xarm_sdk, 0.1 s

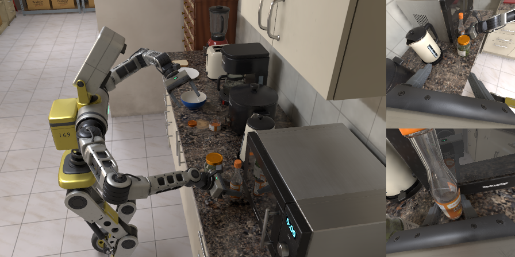R 595 -389 61, 88 5 -48, 6 -100 0, 44. L 465 -23 278, 44 -62 -65, -90 -27 -35, 88. Camera 252 -1388 1042, 14 82 -55, 99 -17 0
right.set_servo_cartesian([595.2, -388.8, 60.6, 180.0, -61.4, 3.2])
right.set_gripper_position(340)
left.set_servo_cartesian([465.3, -23.3, 278.3, -151.8, -42.8, -93.1])
left.set_gripper_position(684)

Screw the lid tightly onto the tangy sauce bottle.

right.set_servo_cartesian([596.1, -387.6, 48.0, 179.3, -61.4, 4.3])
right.set_gripper_position(267)
left.set_servo_cartesian([464.8, -23.2, 278.6, -151.7, -42.9, -93.1])
